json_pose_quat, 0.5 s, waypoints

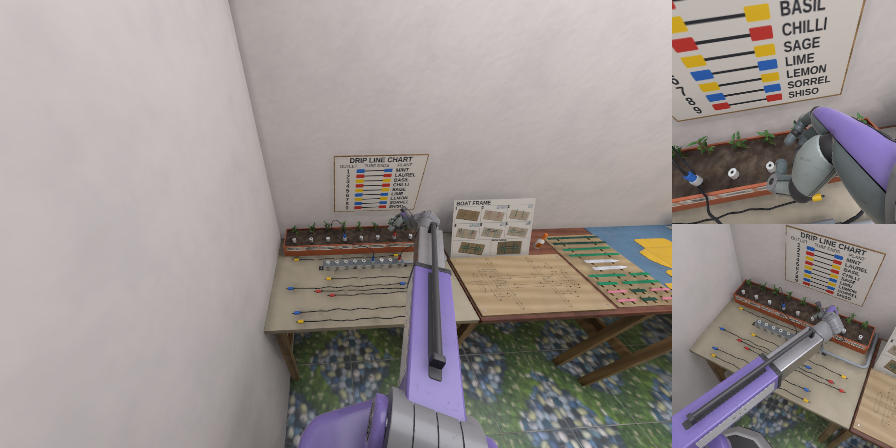R 771 -281 198, 33 59 -74, 82 -57 -9, 9, tips 17 28 103, 18 68 105, 6 36 86, -9 32 78, -18 32 70. Base. Camera 39 151 893, 74 -17 -65, -23 -97 0
{"arm": {"position": [0.771, -0.281, 0.198], "rotation": [0.206, -0.833, -0.417, -0.299], "gripper": 0.009, "thumb": [0.017, 0.028, 0.103], "index": [0.018, 0.068, 0.105], "middle": [0.006, 0.036, 0.086], "ring": [-0.009, 0.032, 0.078], "little": [-0.018, 0.032, 0.070]}, "base": [0.000, 0.000, 0.000]}

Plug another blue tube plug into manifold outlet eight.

{"arm": {"position": [0.724, -0.077, 0.202], "rotation": [0.183, -0.804, -0.508, -0.250], "gripper": 0.010, "thumb": [0.017, 0.027, 0.104], "index": [0.018, 0.068, 0.106], "middle": [0.006, 0.036, 0.087], "ring": [-0.009, 0.031, 0.078]}}
